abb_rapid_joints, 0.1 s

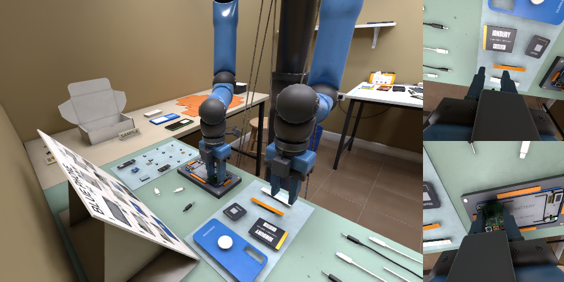R joints -36 15 80 0 -95 36, 446 45 837, 0 0 -100, -1 -100 0, 37. L joints 10 4 106 0 -110 -10, 451 282 902, 0 0 -100, 0 -100 0, 34. Torso joints 747. Base. Camera 834 442 1252, -61 -64 -46, -70 71 -6
T_ROB_R: MoveAbsJ [-35.6,15.2,79.6,-0.1,-95.0,36.0], vmax, fine, tool0;
T_ROB_R: g_MoveTo 37.0;
T_ROB_L: MoveAbsJ [10.1,4.4,105.6,0.0,-109.8,-10.1], vmax, fine, tool0;
T_ROB_L: g_MoveTo 34.0;
Set_torso [747.0];
Set_base [0.0,0.0,0.0];

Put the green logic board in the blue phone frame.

T_ROB_R: MoveAbsJ [-35.5,15.0,79.8,-0.1,-95.1,36.0], vmax, fine, tool0;
T_ROB_R: g_MoveTo 52.0;
